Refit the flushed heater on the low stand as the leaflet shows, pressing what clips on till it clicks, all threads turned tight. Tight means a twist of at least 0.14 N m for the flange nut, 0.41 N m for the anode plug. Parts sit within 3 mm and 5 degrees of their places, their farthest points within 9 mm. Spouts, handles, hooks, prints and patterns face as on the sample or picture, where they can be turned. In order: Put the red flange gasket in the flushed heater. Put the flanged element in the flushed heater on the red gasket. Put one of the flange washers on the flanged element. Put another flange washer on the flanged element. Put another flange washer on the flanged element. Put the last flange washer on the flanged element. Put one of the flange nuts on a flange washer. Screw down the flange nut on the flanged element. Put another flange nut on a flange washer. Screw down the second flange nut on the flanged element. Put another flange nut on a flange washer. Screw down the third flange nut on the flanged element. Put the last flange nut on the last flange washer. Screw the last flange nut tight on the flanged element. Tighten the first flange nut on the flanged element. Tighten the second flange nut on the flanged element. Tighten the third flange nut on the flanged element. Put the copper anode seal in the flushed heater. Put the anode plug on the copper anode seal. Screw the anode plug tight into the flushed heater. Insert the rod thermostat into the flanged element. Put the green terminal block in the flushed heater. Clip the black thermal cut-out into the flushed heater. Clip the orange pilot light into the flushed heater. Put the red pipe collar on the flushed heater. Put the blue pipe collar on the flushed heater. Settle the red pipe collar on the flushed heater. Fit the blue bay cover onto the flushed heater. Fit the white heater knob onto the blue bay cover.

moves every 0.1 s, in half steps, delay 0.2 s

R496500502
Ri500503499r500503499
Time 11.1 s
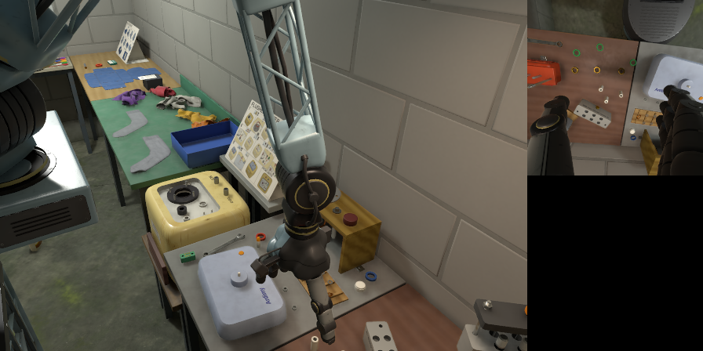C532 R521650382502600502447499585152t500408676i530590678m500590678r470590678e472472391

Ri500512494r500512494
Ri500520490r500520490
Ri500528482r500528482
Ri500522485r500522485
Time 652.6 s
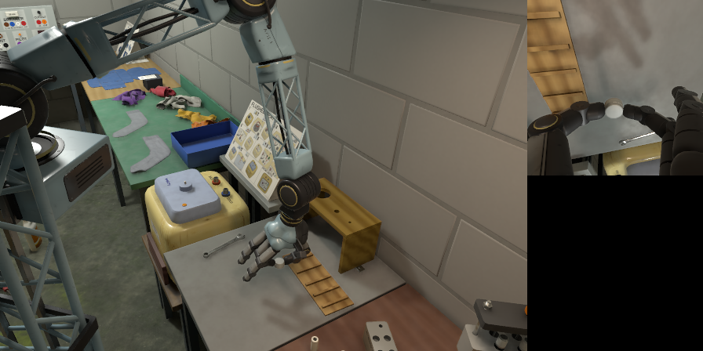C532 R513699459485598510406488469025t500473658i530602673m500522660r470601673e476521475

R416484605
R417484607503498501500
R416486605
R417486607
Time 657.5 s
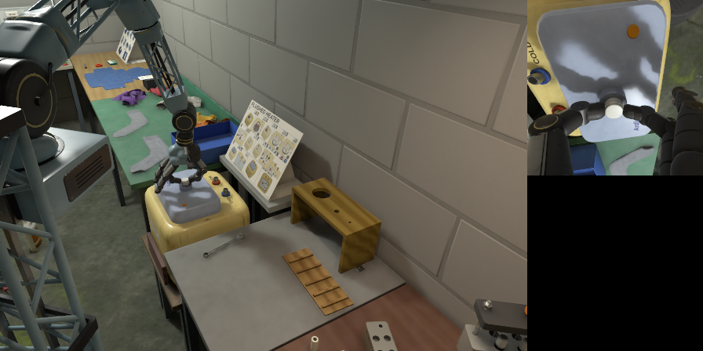C532 R429696560488599510406492466024t500474658i530602673m500521660r470602673e392520530

R496522502i500495503r500495502
R496526502r500496502
R496528502i500496502m500477489r500497501
R496528502
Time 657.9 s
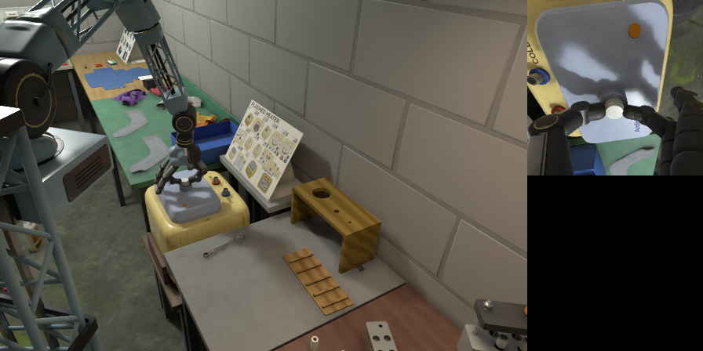C532 R429696560489599510406493466023t500474657i530599674m500521659r470598675e392521530

hold
R496526502
hold
R496524502t500511496m500482493
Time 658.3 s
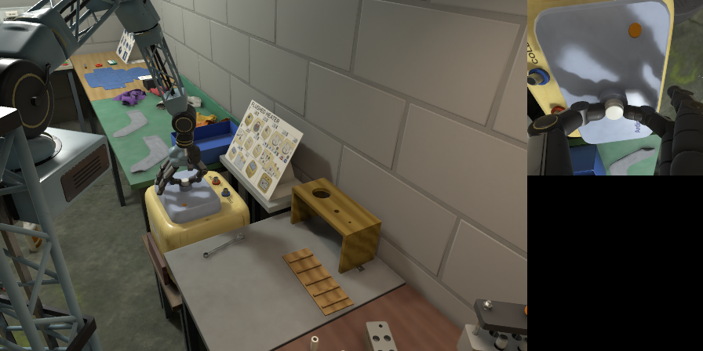C532 R429697560489599511406493466024t500474656i530595676m500521658r470595676e393522530

R496516502t500504499m500493498e574508489
R496510502t500499500m500499500
R497508504m500501500
Rt500499500m500501500
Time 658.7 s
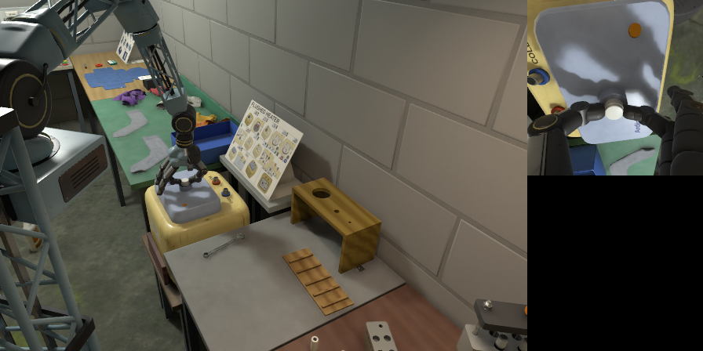C532 R429697560489599510406493466024t500473656i530595676m500520658r470595676e393522530

Rm500501500
Rt500497500m500503500
Rt500495500m500504500
Rm500504500
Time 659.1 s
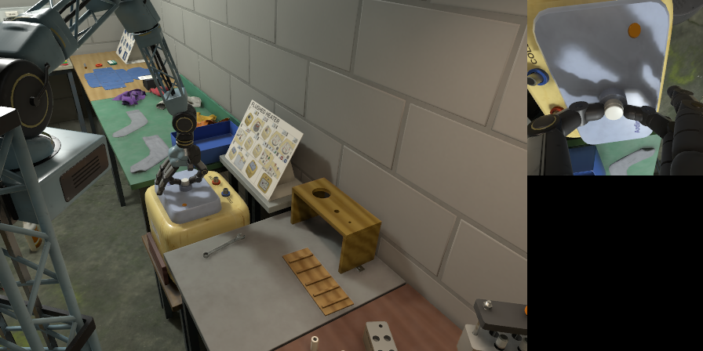C532 R429697560488599510406492466027t500472656i530595676m500522658r470595676e393522530

Rt500495501m500502500
hold
R497504504i500502499r500502499
R497494504t500493502i500515492m500506501r500514493
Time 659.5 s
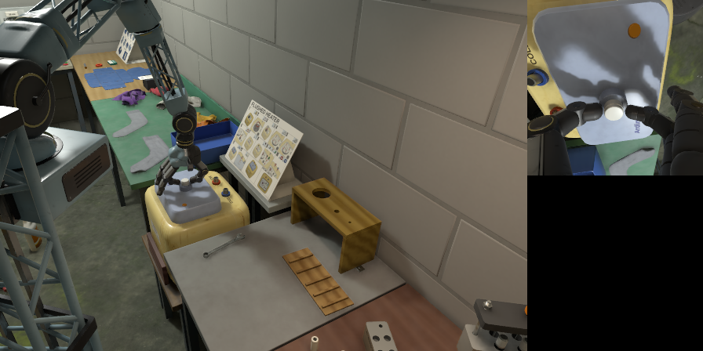C532 R429697560488599510406492466034t500469656i530595676m500526658r470595676e393522530

R497482504t500489507i500517491m500510504r500517491
R496464505t500489511i500516490m500513509r500520488
R495448503t500490515i500514490m500513514r500517488
R498434501497500499500t500491514i500511491m500508514r500512490
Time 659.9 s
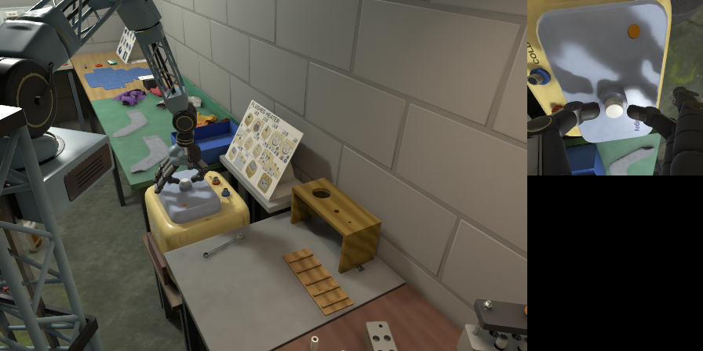C532 R429695560488599510406492467045t500463658i530607671m500530660r470606671e392520529

R502426495496500497500t500491509i500510492m500511510r500507494
R508428482t500490505i500506495m500511506r500504497
R514434467496500497500t500492501m500510502e564442463
R521444454496500497500t500496500i500501499
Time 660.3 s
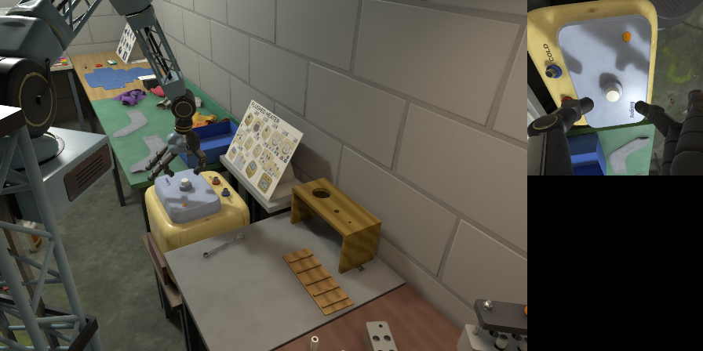C532 R429681559489599509406493467072t500450675i530621660m500545676r470622659e386509526

R523452451496500497500m500503500
R522464453496500497500
R518472463496500497500i500502498
R513480474
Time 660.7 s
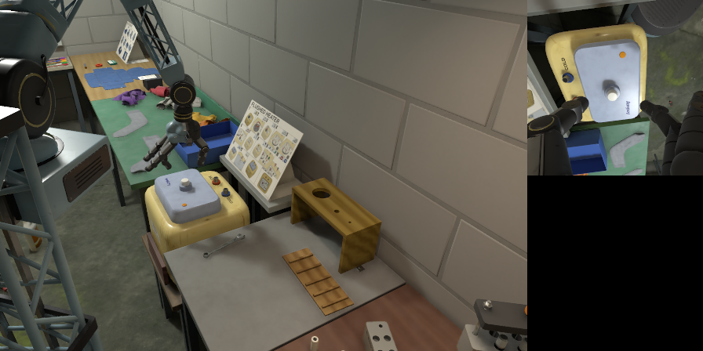C532 R433668549491599508406494467089t500442676i530623658m500555678r470625657e386496519

R507488484
R502496495
hold
R497504506499500498500
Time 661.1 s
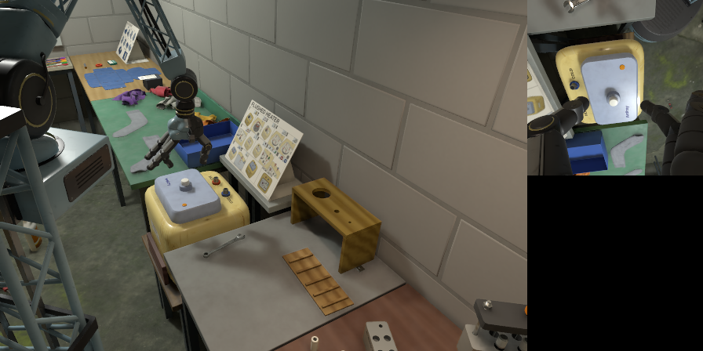C532 R437662542492599507406495467089t500443676i530623659m500555678r470625657e387490515

hold
hold
hold
hold
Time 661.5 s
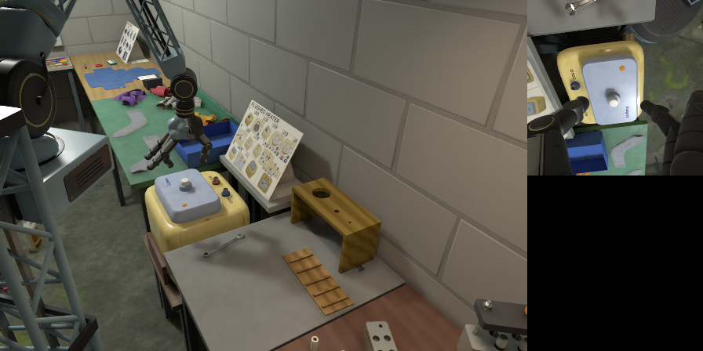C532 R437662542492599507406495467089t500443676i530623659m500555678r470624657e386489515

hold
R497504506
hold
hold
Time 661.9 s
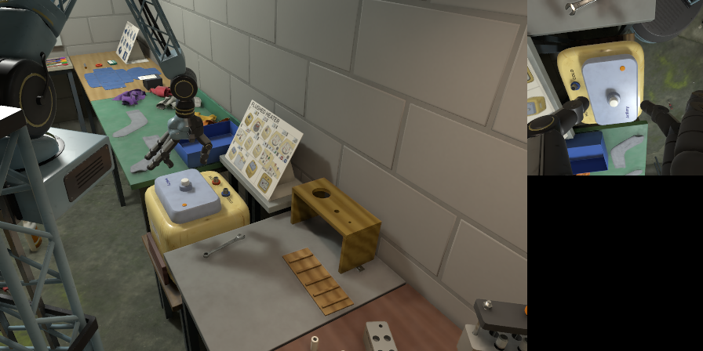C532 R437662542492599507406495467089t500443676i530623659m500555678r470624657e386489515

hold
hold
hold
hold
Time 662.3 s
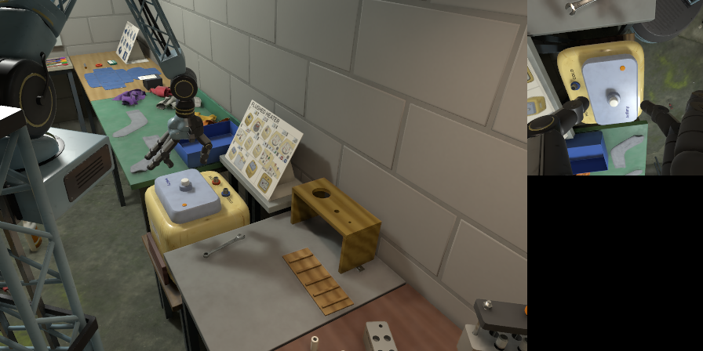C532 R437662542492599507406495467089t500443676i530623659m500555678r470624657e386489515

done
